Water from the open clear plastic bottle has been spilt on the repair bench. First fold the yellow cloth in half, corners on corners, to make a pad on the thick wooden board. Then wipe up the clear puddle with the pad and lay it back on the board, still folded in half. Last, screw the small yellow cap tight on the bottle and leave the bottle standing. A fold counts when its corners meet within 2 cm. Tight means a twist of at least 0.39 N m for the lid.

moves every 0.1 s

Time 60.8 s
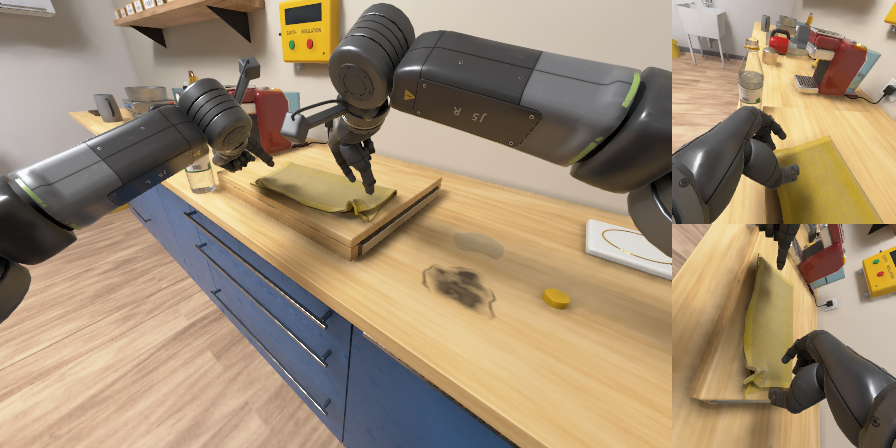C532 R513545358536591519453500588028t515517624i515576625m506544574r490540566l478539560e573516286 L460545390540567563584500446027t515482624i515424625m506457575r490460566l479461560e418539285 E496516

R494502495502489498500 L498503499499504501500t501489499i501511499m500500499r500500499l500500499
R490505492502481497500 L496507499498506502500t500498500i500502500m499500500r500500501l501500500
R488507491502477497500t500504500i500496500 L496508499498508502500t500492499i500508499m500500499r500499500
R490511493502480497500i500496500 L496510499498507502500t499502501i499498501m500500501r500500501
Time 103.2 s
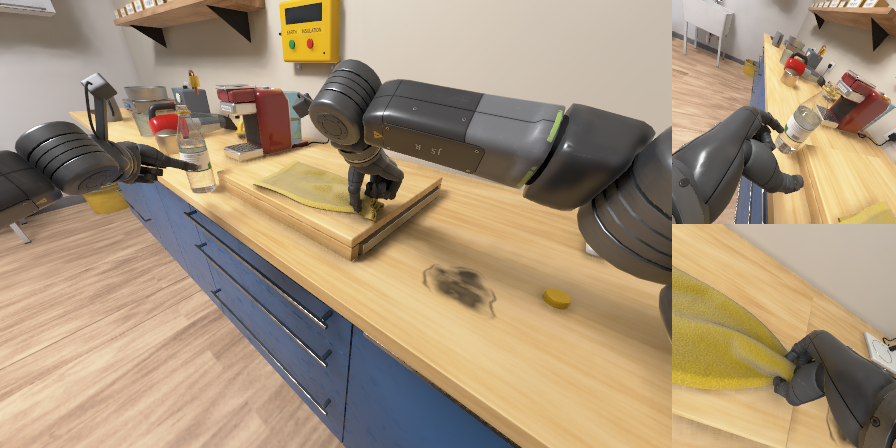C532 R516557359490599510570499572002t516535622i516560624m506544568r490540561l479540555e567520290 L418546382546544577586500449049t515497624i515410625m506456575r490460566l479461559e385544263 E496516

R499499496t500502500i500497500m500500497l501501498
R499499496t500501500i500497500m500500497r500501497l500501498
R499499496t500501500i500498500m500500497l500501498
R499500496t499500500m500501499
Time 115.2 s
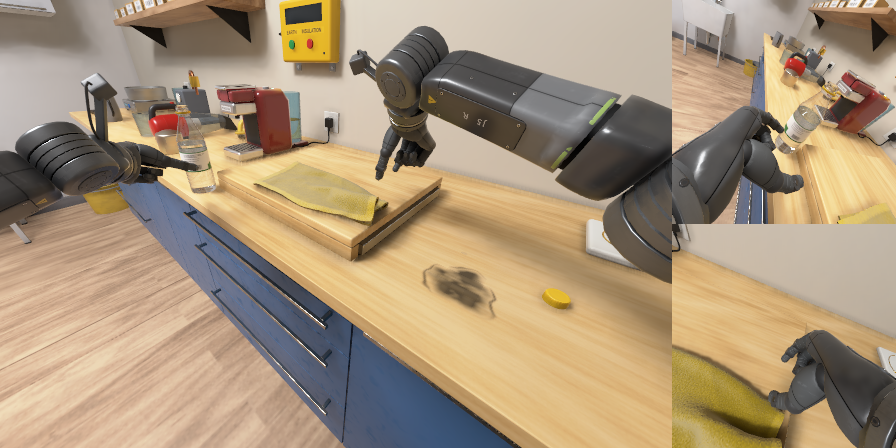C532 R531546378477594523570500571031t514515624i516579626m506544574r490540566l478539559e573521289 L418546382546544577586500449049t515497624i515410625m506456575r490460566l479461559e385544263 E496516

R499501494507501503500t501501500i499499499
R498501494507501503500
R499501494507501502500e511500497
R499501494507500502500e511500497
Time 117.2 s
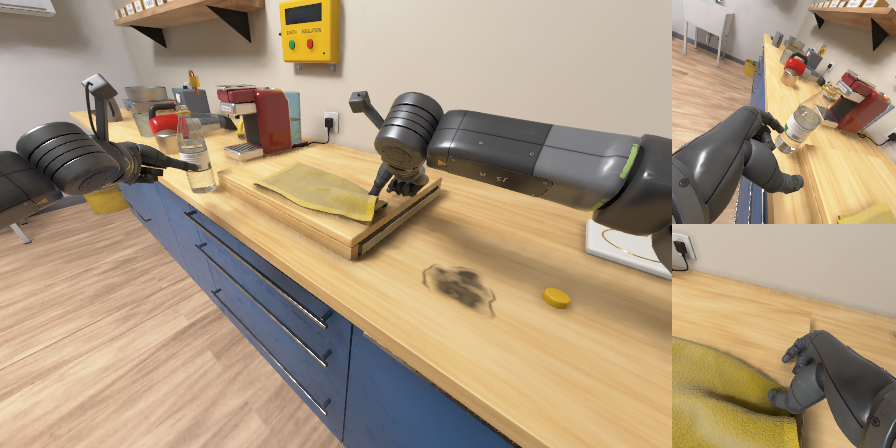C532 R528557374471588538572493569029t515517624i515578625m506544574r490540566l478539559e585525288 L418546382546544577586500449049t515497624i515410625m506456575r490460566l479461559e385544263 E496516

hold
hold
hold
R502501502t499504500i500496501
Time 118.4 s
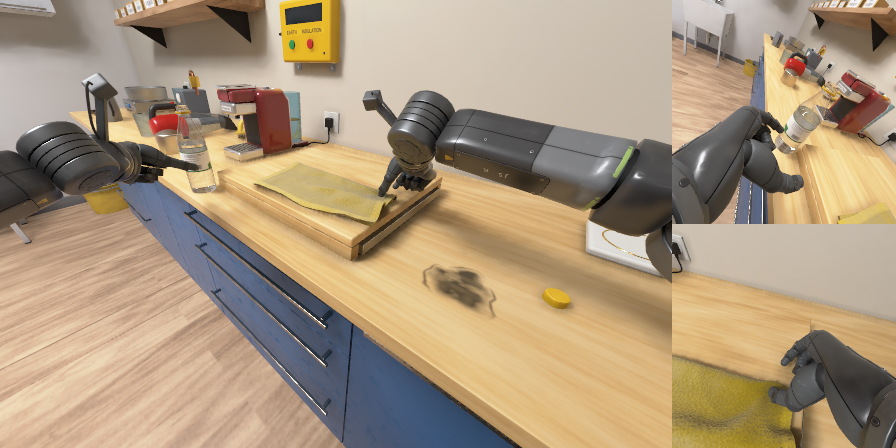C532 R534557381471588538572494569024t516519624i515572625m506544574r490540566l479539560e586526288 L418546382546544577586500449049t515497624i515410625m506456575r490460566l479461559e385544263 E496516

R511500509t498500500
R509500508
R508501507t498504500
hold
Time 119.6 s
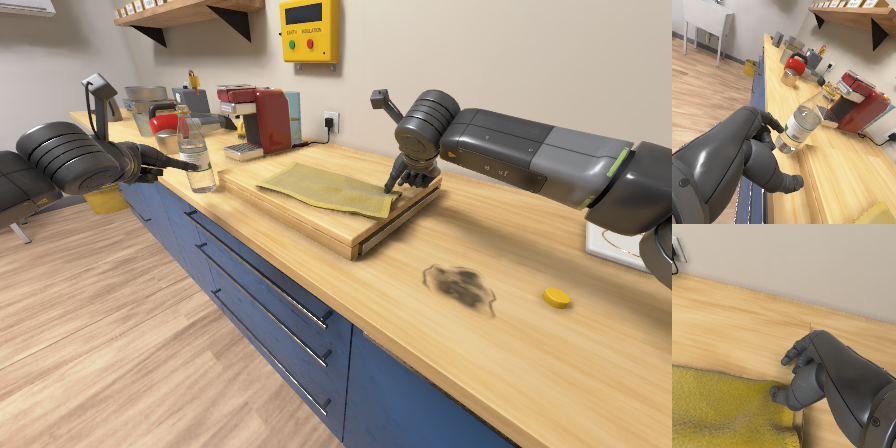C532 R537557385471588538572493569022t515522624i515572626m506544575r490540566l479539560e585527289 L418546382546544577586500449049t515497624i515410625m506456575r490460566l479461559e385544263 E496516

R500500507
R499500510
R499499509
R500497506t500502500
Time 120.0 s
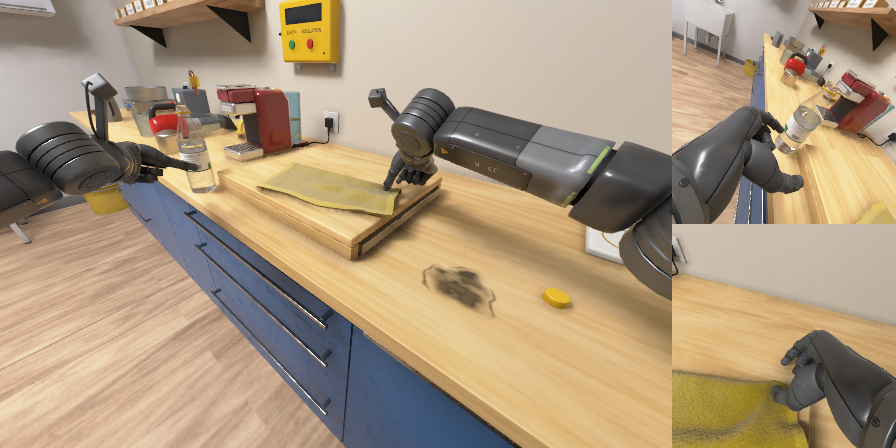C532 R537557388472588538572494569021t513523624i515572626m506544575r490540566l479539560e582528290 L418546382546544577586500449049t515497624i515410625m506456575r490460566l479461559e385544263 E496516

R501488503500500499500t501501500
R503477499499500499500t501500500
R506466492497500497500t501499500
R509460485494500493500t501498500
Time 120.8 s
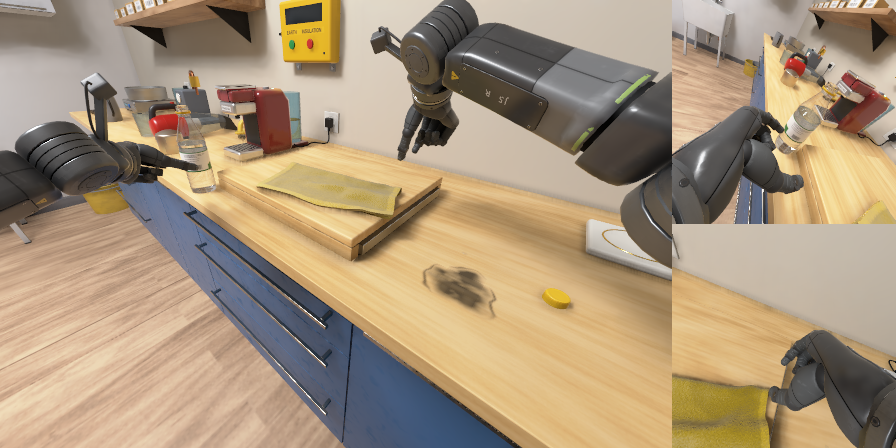C532 R541536382483595527571493570023t515520625i515572626m506544575r490540566l479539560e574518288 L418546382546544577586500449049t515497624i515410625m506456575r490460566l479461559e385544263 E496516

hold
hold
hold
R501499498 L512497501500500502500t500496500i500504500
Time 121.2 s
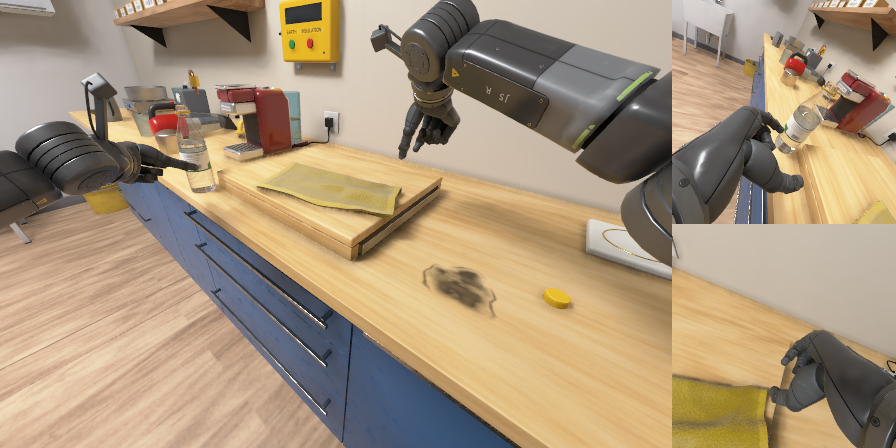C532 R542536382483595527571493570023t515520624i515572626m506544575r490540566l479539560e574518287 L418546382546544577586500449049t515497624i515410625m506456575r490460566l479461559e385544263 E496516

L525496504498500505500t500490500i500509500
L541495508497500508500t500498500i500502500
L551494511496500510500t501487500i501512500m500500498r500500499l500500499
L556493512496500511500t500498500i500502500m499500500r500501500l501500500
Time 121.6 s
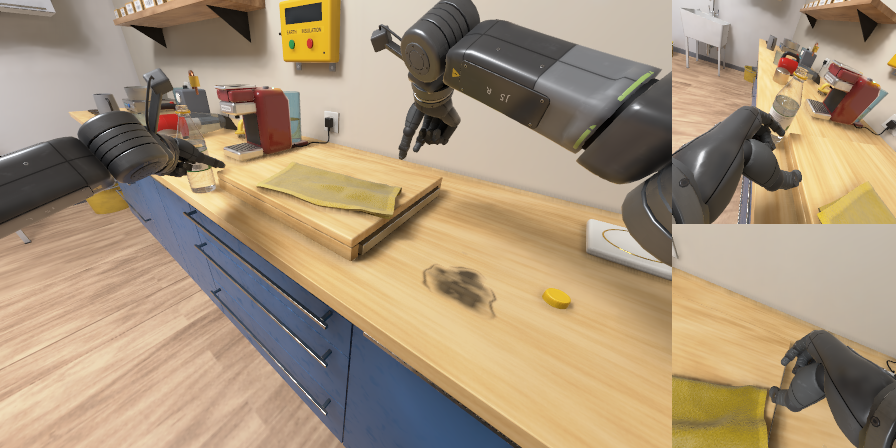C532 R542536382483595527571493570023t515520624i515572626m506544575r490540566l479539560e574517287 L435544386541553575585507448035t515488624i515419625m506456574r490460566l478461559e394541271 E496516

L556493511495501512500t500496500i500505500r500501500
L551498512496501511500t500499500i500503500m500500501r500500501
L546503515496500510500t501481497i502521496m501500498r500499498l500499499
L539509518497500508500t500499500i500501500m501500500r500499500l500500501
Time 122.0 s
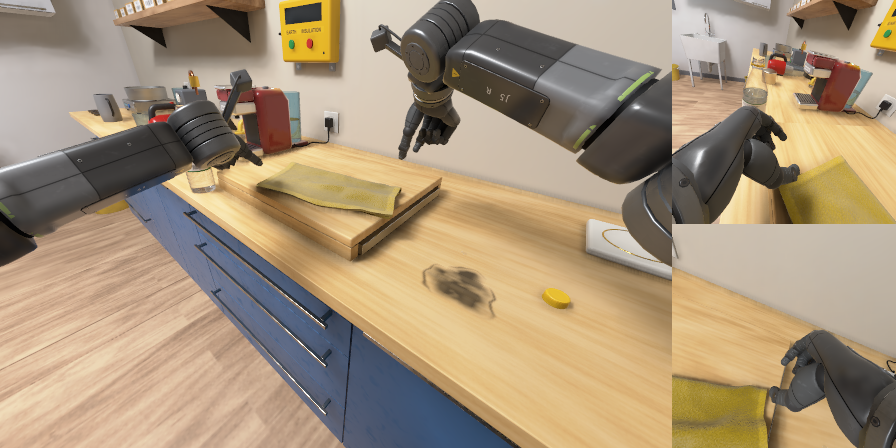C532 R541536382483595527571493570023t515520624i515572626m506544575r490540566l479539560e573517287 L455545392532563571583517447019t516478623i516432624m506456573r490460565l479461559e411536281 E496516

L533513518497500507500t500502500
L526516516498500506500r500500501l500500501
L521515512499500504500
L512514507499500502500
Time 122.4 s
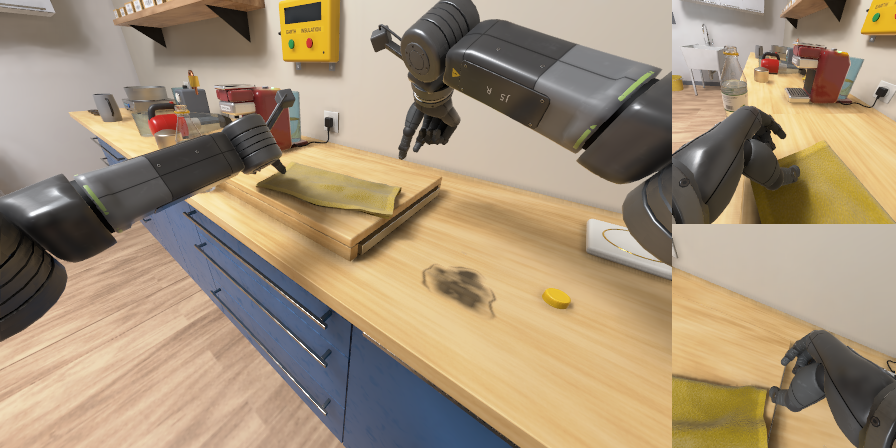C533 R541536382483595527571493570023t515520624i515572626m506544575r490540566l479539560e573517287 L465552398528567569582521446030t515484624i515422625m507456574r490460566l479461560e426537287 E496516

L505512502
L500509500
L500507499
hold
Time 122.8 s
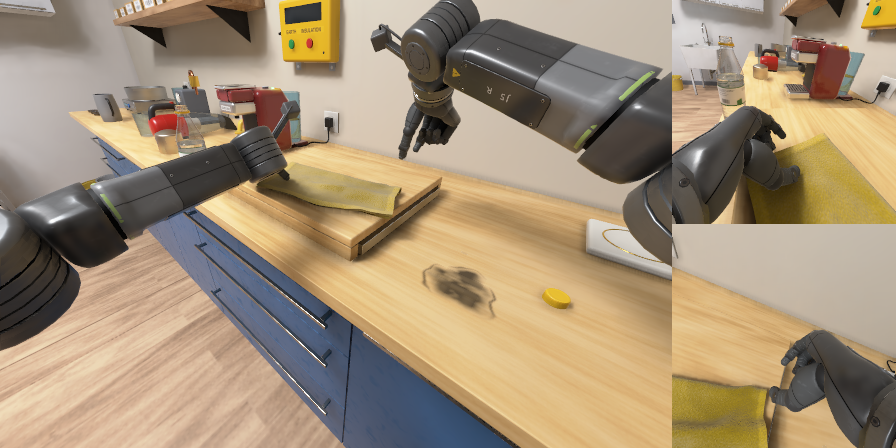C532 R541536382483595527571493570023t515520624i515572626m506544575r490540566l479539560e574517287 L466556399528567568582521446030t515484624i515422625m507456574r490460566l479461560e428539288 E496516

hold
hold
hold
L499500499t499500501
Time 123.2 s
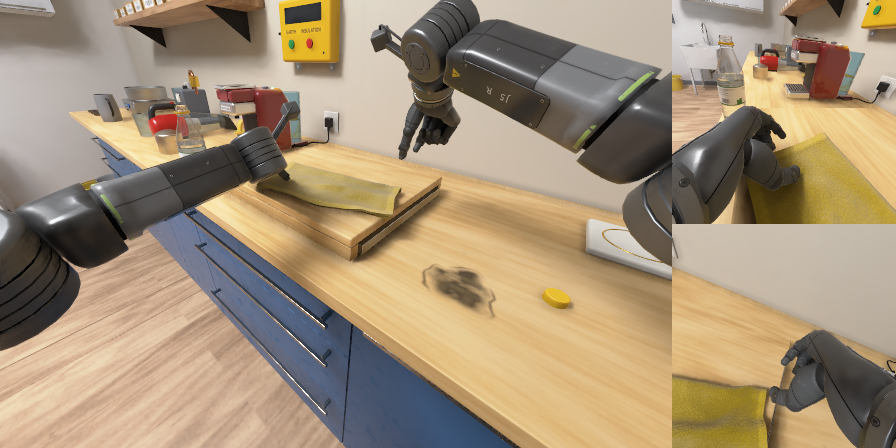C532 R541536382483595527571493570023t515520624i515572626m506544575r490540566l479539560e573517287 L466556399528567568582521446030t516484624i515422625m507456574r490460566l479461560e428539288 E496516

L498500499
L498500499
hold
hold
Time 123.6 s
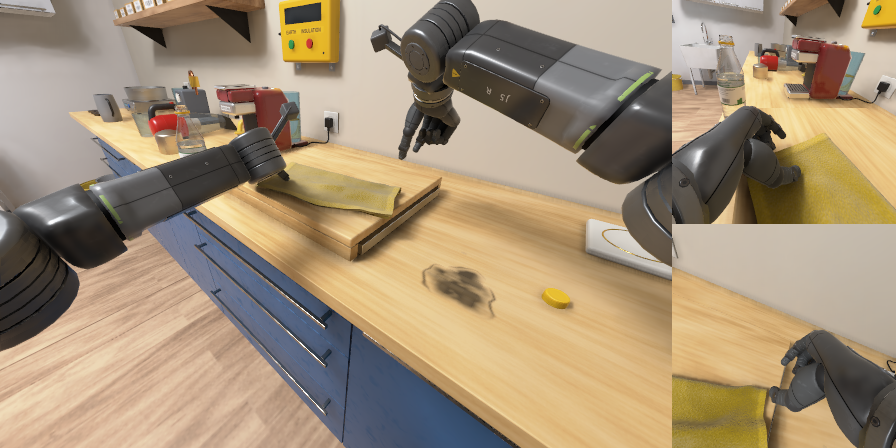C532 R541536382483595527571493570023t515520624i515572626m506544575r490540566l479539560e573518287 L465556399528567568582521446030t516485625i515422625m507456574r490460566l479461560e427540288 E496516

L497500502t498497499i500502500
L496500505t499494499i500505500
L495500508t500480496i502518497m500500498r500500498l500500498
L494499510t499497500i500503500m499500500r500501500l500500499
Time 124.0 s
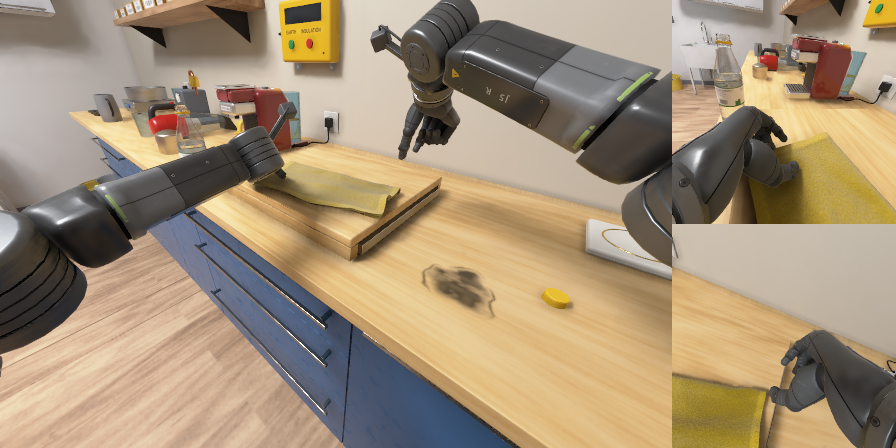C532 R541536382483595527571493570023t515520624i515572626m506544575r490540566l479539560e573518287 L464556402528568568582521446014t516474623i516433624m507456573r490460565l479461559e429540288 E496516

L493499511t499502500i500497500r500500501l501500500
L493498510t499509501i499492501r500500501l500500501
L493498510t498507501l500500501
L494498510
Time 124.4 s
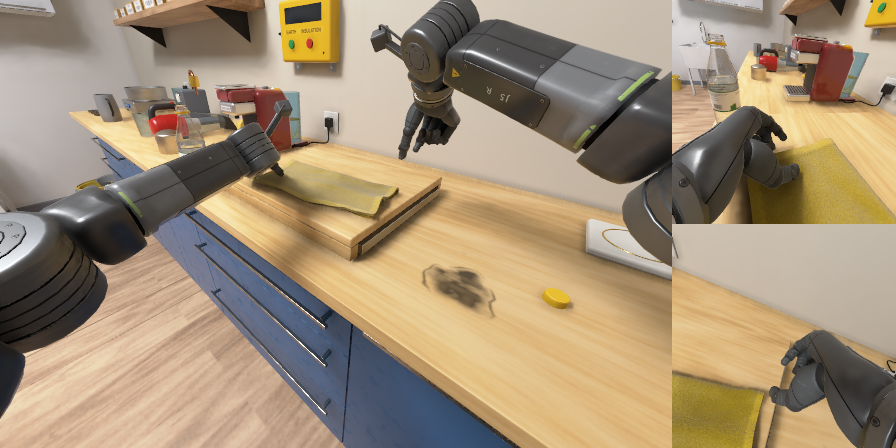C532 R541536382483595527571493570023t515520624i515572626m506544575r490540566l479539560e573517287 L461556407528568568582521446027t515483625i515426625m506456574r490460566l478461560e433541289 E496516

L495497507
L496493502t499499500
L492484496501500499500
L487477490501501497500t499497499
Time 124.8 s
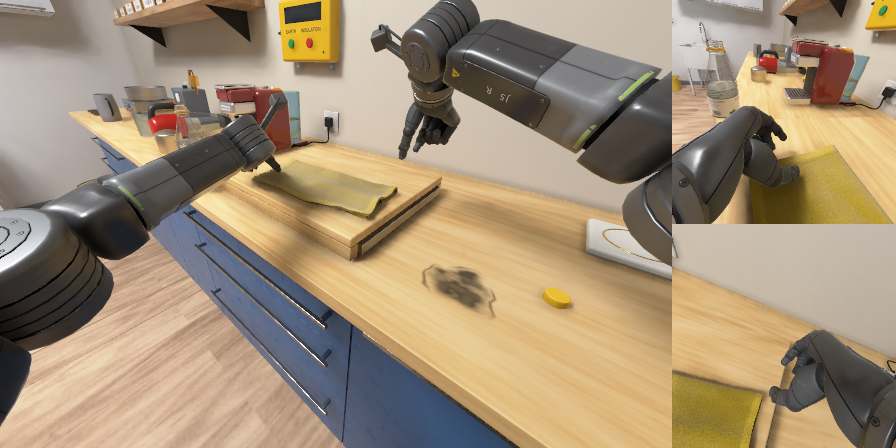C533 R541536382483595527571493570023t515520624i515572626m506544575r490540566l479539560e573517287 L459552407529567568582520446027t514483625i515426625m506456574r490460566l478461560e434540289 E496516

L474477480501501493500
L464482471501501490500t501498500
L457485467502501489500t501499500
L457486468502501488500
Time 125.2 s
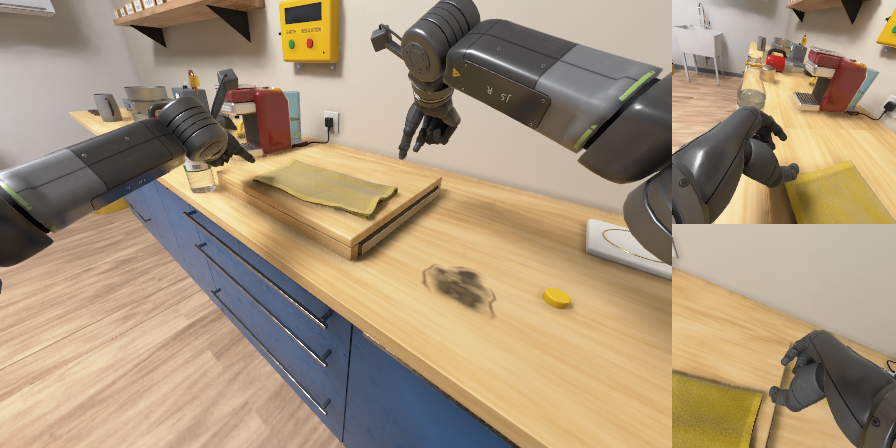C532 R542536382483595527571493570023t515520624i515572626m506544575r490540566l479539560e574517287 L445545397538561570583511445025t515481624i515426625m506456574r490460566l478461560e414538283 E496516

L456492471503500489500
L456499475505498490500e456509473
L456504478506497491500
L457504480507497492500
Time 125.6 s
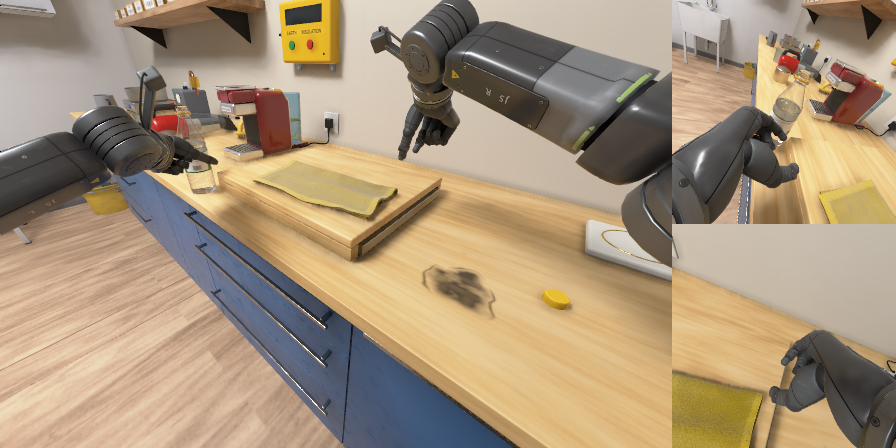C532 R541536382483595527571493570023t515520624i515572626m506544575r490540566l479539560e574518287 L427545388544550575586502448024t515481624i515426625m506456574r490460566l478461560e395541272 E496516

L462505482506497493500
L469504485505498494500
L483501491
L495500496501500499500
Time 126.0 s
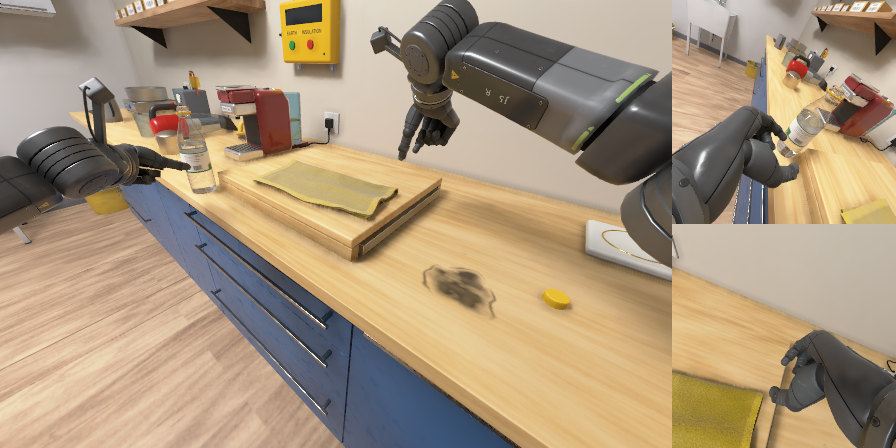C532 R542536382483595527571493570023t515520624i515572626m506544575r490540566l479539560e574518287 L416546383545543579587500451024t515481624i515426625m506456574r490460566l478461560e385546263 E496516

L502498499
hold
hold
hold
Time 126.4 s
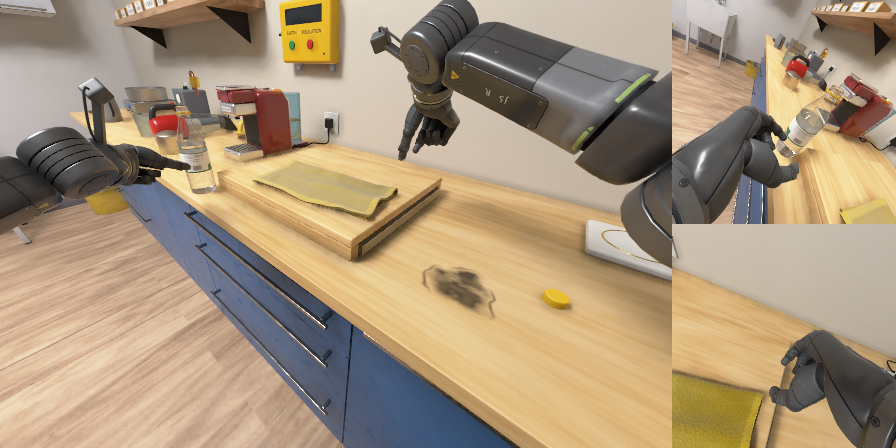C532 R541536382483595527571493570023t515520624i515572626m506544575r490540566l479539560e574518287 L416546383545542579587500450024t515481624i515426625m506456574r490460566l478461560e385546263 E496516

L501498499
L502497499
hold
hold
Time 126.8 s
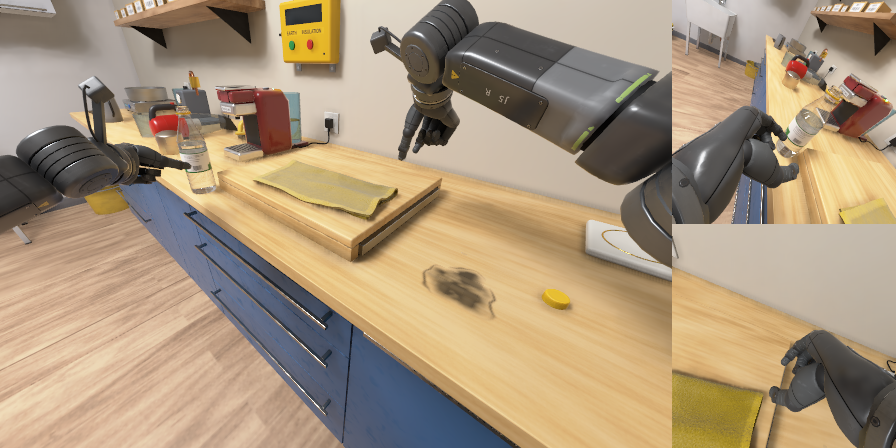C532 R541536382483595527571493570023t515520624i515572626m506544575r490540566l479539560e574518287 L416546383545542579587500450024t515481624i515426625m506456574r490460566l478461560e385546263 E496516

hold
hold
Lt500503501i500495501m500500504r500500501
Lt500513502i501485502m499498520r500502512l501501504
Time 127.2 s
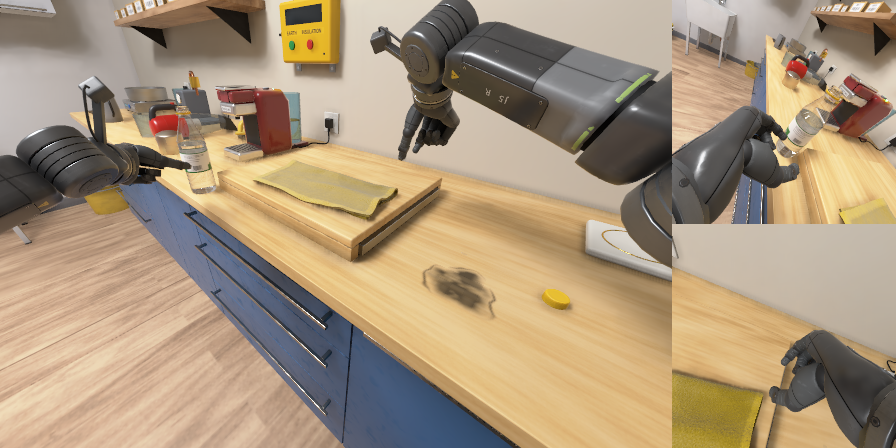C532 R541536382483595527571493570023t515520624i515572626m506544575r490540566l479539560e574518287 L416546383545542579587500450028t515482625i515423626m506457577r490460567l478461560e385546263 E496516

Lt500523500i501476500m498477542r498492537l501500525
Lt500526498i505476498m498445545r497461553l497477546
Lt500520497i504486498m499447529r495435541l492442540
Li504491498m500461509r499449519l492437517
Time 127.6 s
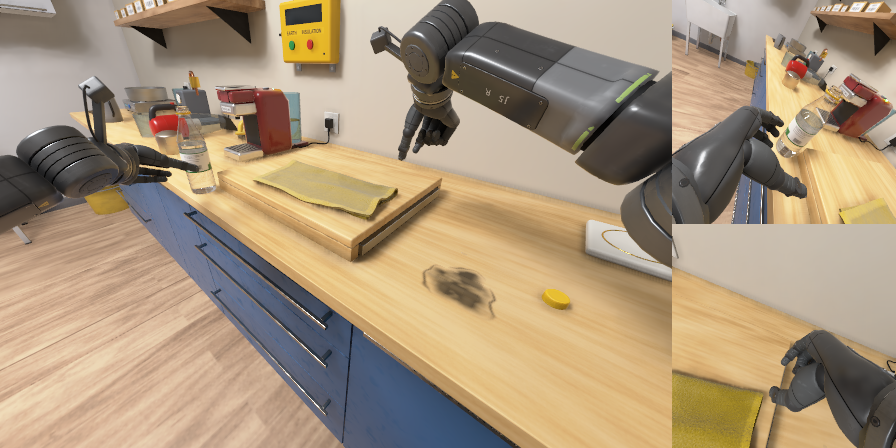C532 R541536382483595527571493570023t515520624i515572626m506544575r490540566l479539560e574518287 L416546383545542579587500450089t515508624i519398625m504412625r487427621l476439607e385546263 E496516

Lm500482500r501472501l497462498
Lr501487498l500487495
L500499500l500494496
L494500505502498499500m500499500r500495499
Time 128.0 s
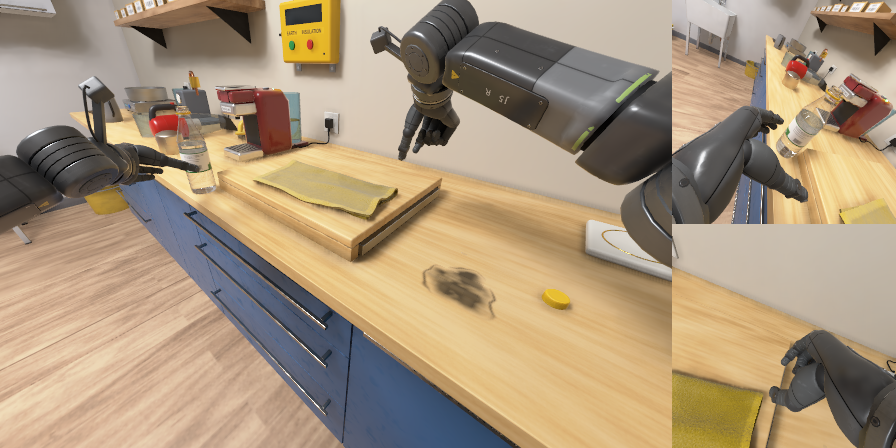C532 R541536382483595527571493570023t515520624i515572626m506544575r490540566l479539560e574518287 L416546384545542579587500451096t515512623i521394624m504394625r487394622l472399604e385546263 E496516

L487502511503496499500
L479504518505494498500
L475506524507493497500
L482506529506494498500
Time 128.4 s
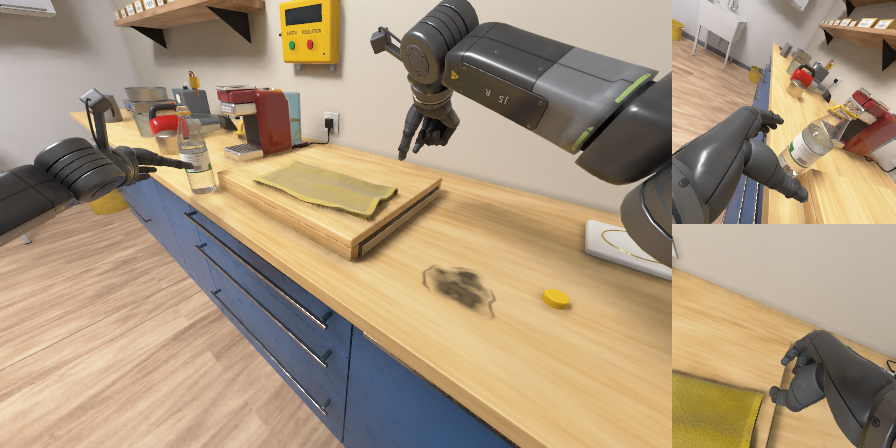C532 R542536382483595527571493570023t515520624i515572626m506544575r490540566l479539560e574518287 L408548391540536584590500457096t515512623i521394624m504394625r487393622l473399604e388549267 E496516

L494505531504496499500
L506502531502497499500
L512502529
L513501525
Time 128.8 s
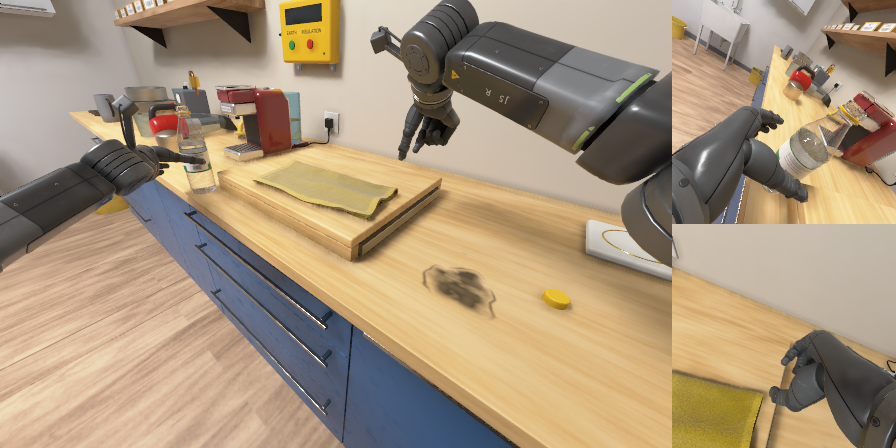C532 R542536382483595527571493570023t515520624i515572626m506544575r490540566l479539560e574518287 L409550406537532587592500461096t515512623i521394624m504394625r487393622l473399604e399550276 E496516

L511501520
L508499514
L506499509
L503498504
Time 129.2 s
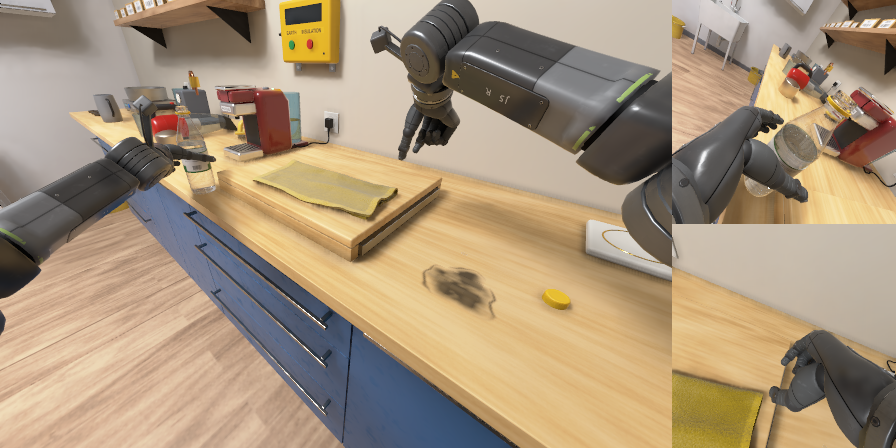C532 R541536382483595527571493570023t515520624i515572626m506544575r490540566l479539560e574518287 L411551412537532587592500461096t515512623i521394624m504394625r487393622l473399604e408549282 E496516

hold
hold
hold
Lt500497501i500507501m500503500r500503500l500504502
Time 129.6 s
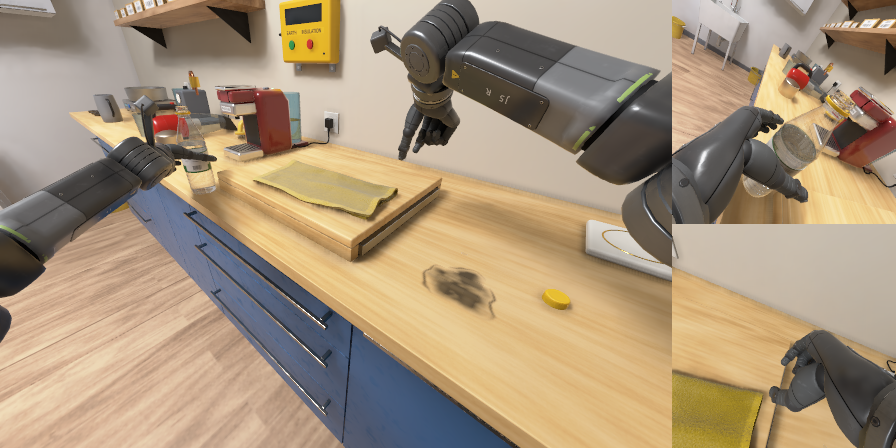C532 R541536382483595527571493570023t515520624i515572626m506544575r490540566l479539560e574518287 L411550412537532587592500461096t515512623i521394624m504394625r487393622l473399604e409549283 E496516

Lt500495501i500510501m500505500r500505500l500505503
Lm500505500r500505500l500505503
Lt500495501i500506500m500505500r500505500l500504502
Lt500494500i500506500m500505500r500505500l500504502
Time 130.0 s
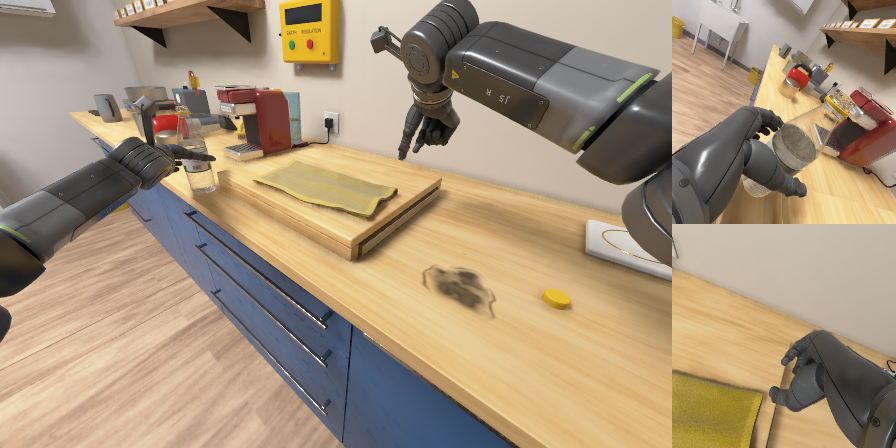C532 R542536382483595527571493570023t515520624i515572626m506544575r490540566l479539560e574518287 L411550412537532587592500461089t515506624i521405625m504400625r487400622l473407608e409549283 E496516

Lt500494500i500507500m500505500r500505500l500505502
Lt500495500i500507500m500505500r500505500l500505501
Lt500495500i500506500m500505500r500505500l500505501
Lt500494500i500506500m500505500r500505500l500504500
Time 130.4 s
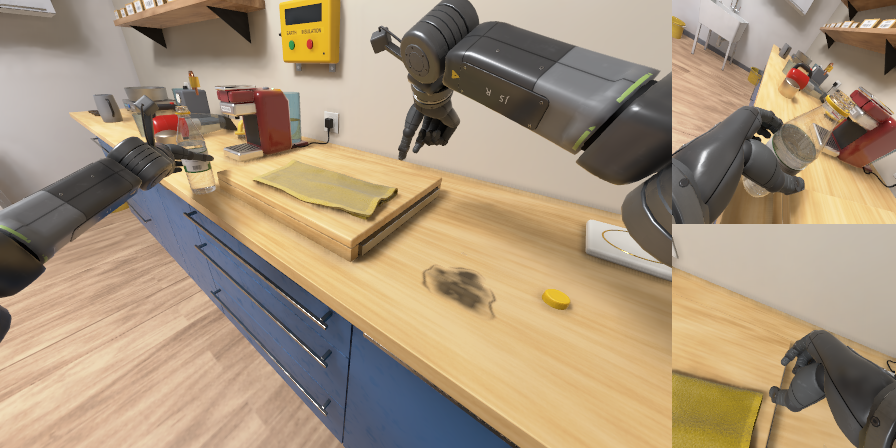C532 R541536382483595527571493570023t515520624i515572626m506544575r490540566l479539560e574518287 L411550412537532587592500461074t515499624i521414625m504406625r487407622l473413609e409549283 E496516

Li500506500m500505500r500505500l500505500
Lt500495500i500506500m500505500r500505500
Lt500495500i500506500m500505500r500505500l500504500
Lt500495500i500505500m500505500r500505500l500504500
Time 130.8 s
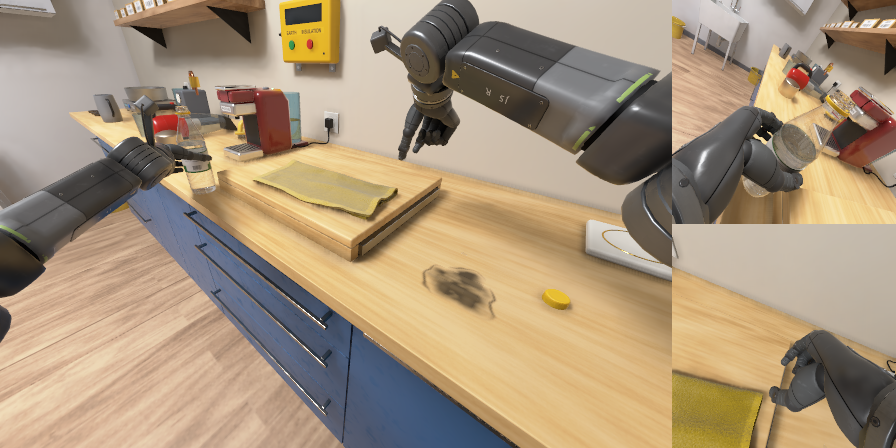C532 R541536382483595527571493570023t515520624i515572626m506544575r490540566l479539560e574518287 L411550412537532587592500461063t515494624i521421625m504413625r487413622l473419609e409549283 E496516

Lt500500501i500500501m500505500r500505500l500504500
Li500499500m500505500r500505500l500504500
Lm500505500r500505500l500504500
Lt500502500m500505500r500505500l500504500
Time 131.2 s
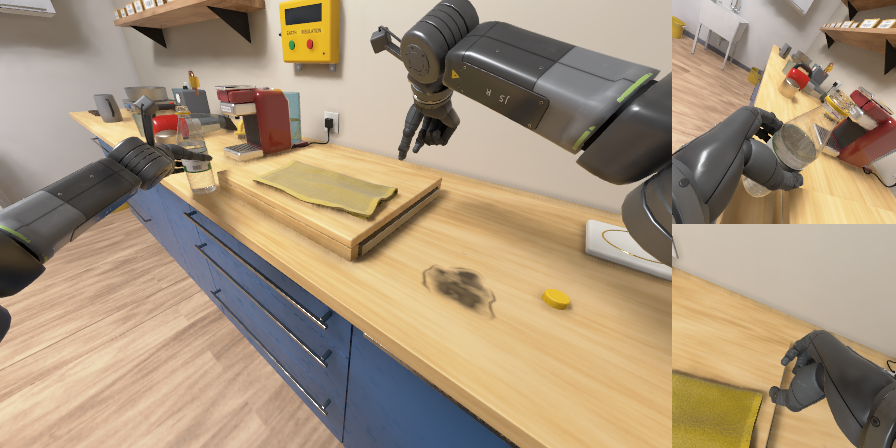C532 R541536382483595527571493570023t515520624i515572626m506544575r490540566l479539560e574518287 L411550412537532587592500461061t515495625i521420625m504419625r487419622l473424609e409549283 E496516

Lt500504499m500505500r500505500l500504500
Lm500505500r500505500l500504500
Lt500496500i500503500m500501500r500504500l500497500
Lt501482500i500510499m500503499r500502500l500496500
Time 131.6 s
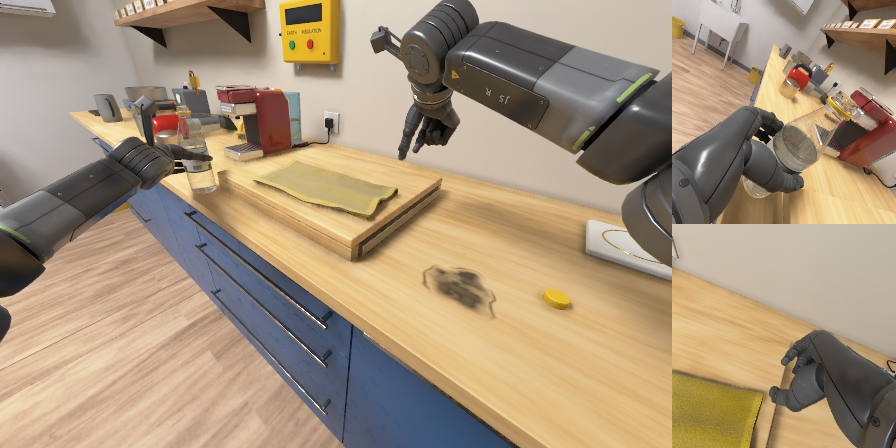C532 R541536382483595527571493570023t515520624i515572626m506544575r490540566l479539560e574518287 L411550412537532587592500461060t515496625i521421625m504422625r487423622l473425609e409549283 E496516

Lt502469498i500515498m500506498r500504499
Lt502469497i499515498m500508498r500505499
Lt502468495i499518497m500512498l500501500
Lt501469495r501505499l500504500
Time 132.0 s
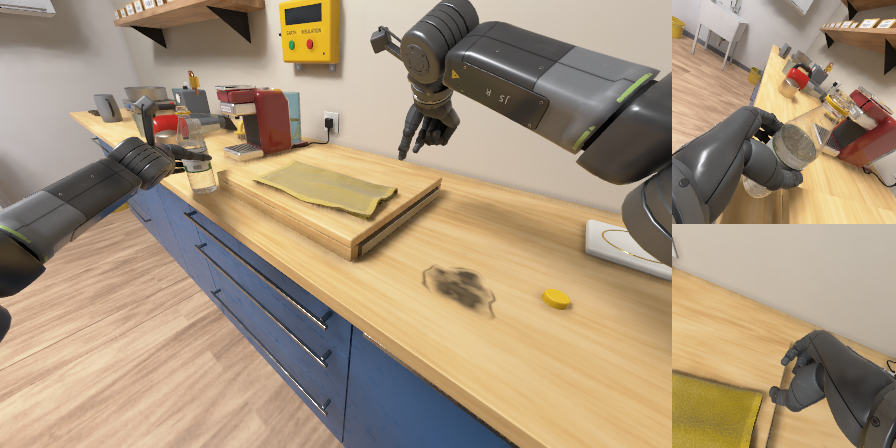C532 R541536382483595527571493570023t515520624i515572626m506544575r490540566l479539560e574518287 L411550412537532587592500461055t516492625i521424625m504422625r487423621l473423609e409549283 E496516

Lr501505499
hold
hold
hold
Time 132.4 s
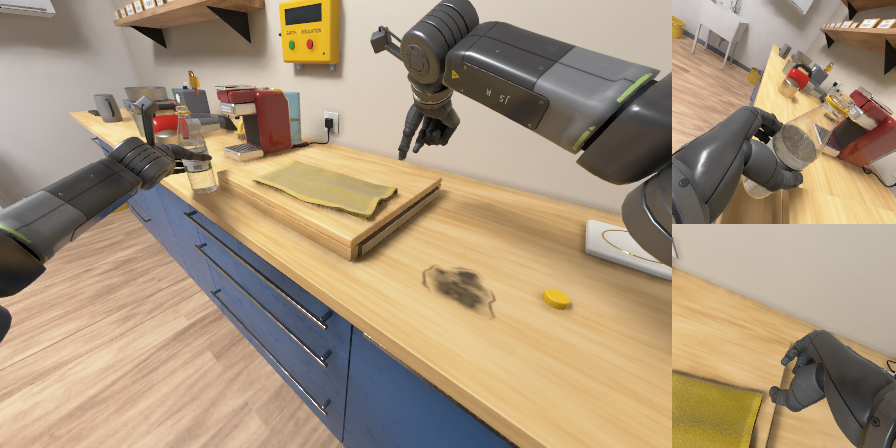C532 R541536382483595527571493570023t515520624i515572626m506544575r490540566l479539560e574518287 L411550412537532587592500461054t516493625i521425625m504423625r488424621l472427609e409549283 E496516

hold
L500499498
hold
hold
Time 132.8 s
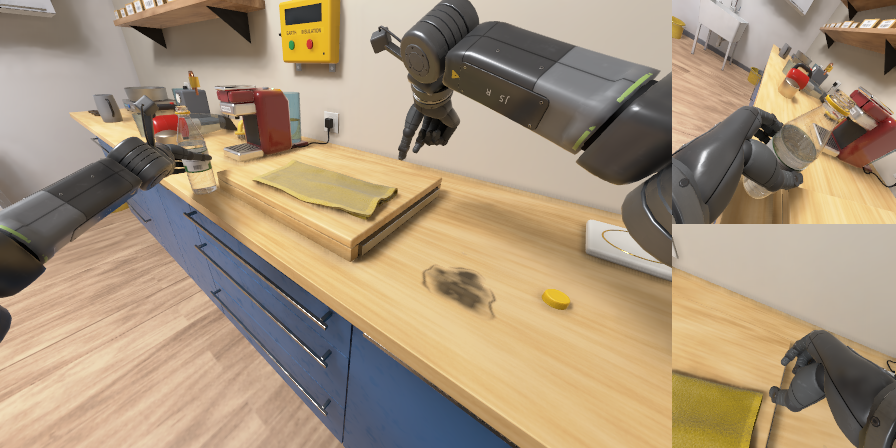C532 R541536382483595527571493570023t515520624i515572626m506544575r490540566l479539560e574518287 L411550412537532587592500461054t516493625i521425625m504424625r488424621l472427609e409549283 E496516

R502499498 L500498498
R503499497499500499500 L500496498t499468495
R506499494498499499500 L500493496500501500500
R507498492498498499500 L502490494
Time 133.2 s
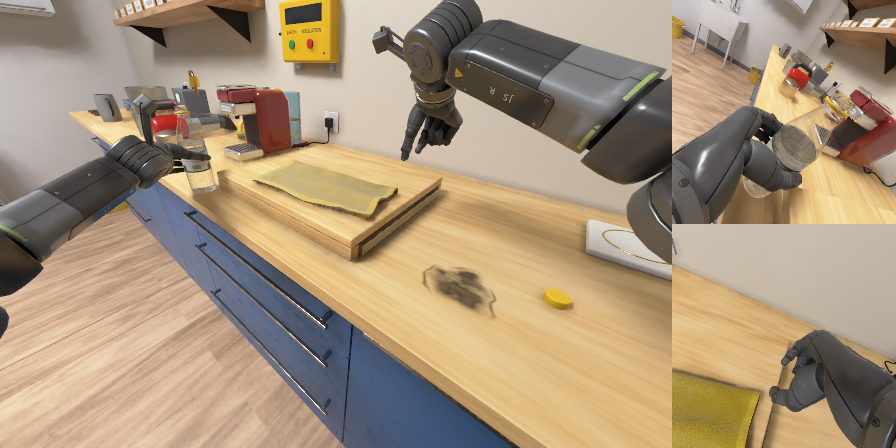C532 R543536380484595525570493571023t515520624i515572626m506544575r490540566l479539560e575517287 L411550411537533587592500460054t513493625i521425625m504423625r488424621l472427609e409549282 E496516

R510498489497497499500 L503486490501502500500
R513498487497496499500 L505485485501503500500
R515499485496496498500 L506487479500504500500
R515499484496495498500 L509489475500505500500t503468495i500515497
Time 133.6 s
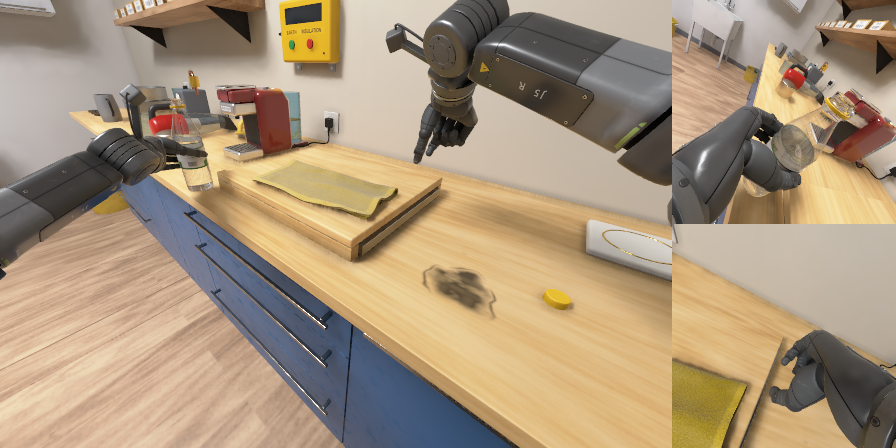C532 R548536376485597519566495575023t515520624i515572626m506544575r490540566l479539560e581517285 L413545405541532585590500457054t513493625i521425625m504423625r488423621l472427609e402548278 E496516

R515499484496495497500 L514491472500507500500e476497482
R516499483496495497500 L518493469500509500500e475497479
R516500482496494497500 L523495468500512500500
R516500482497494497500 L526496468500513500500
